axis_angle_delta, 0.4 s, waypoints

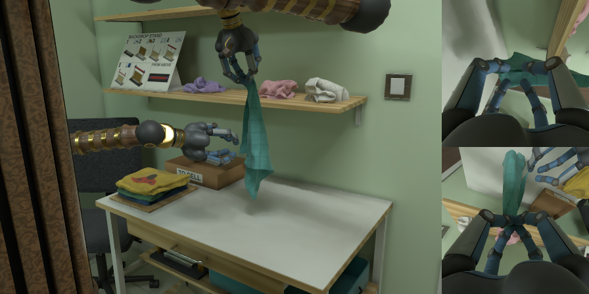R 652 -43 488, 40 3 -92, 37 91 20, 4, tips 0 -13 174, 10 -2 172, -2 11 172, -11 0 173. L 612 -2 268, 87 -39 -30, 48 56 67, 41, tips 0 31 177, 29 0 177, 0 -29 177, -29 0 177. Base. Camera -357 -725 617, 76 59 -28, 61 -79 -4

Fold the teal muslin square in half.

right position: 0.1 -0.1 0.0; gripper: 0.0; thumb: 0.0 1.3 -0.9; index: -1.9 0.2 -1.3; middle: 0.1 -2.0 -1.4; ring: 2.1 -0.1 -1.4
left position: 3.6 -1.2 -1.3; rotation: 0.69 0.72 0.01 0.6; gripper: 3.7; thumb: 0.0 -0.3 0.0; index: -0.3 0.0 0.0; middle: 0.0 0.3 0.0; ring: 0.4 0.0 0.0
base: 0.0 0.0 0.0
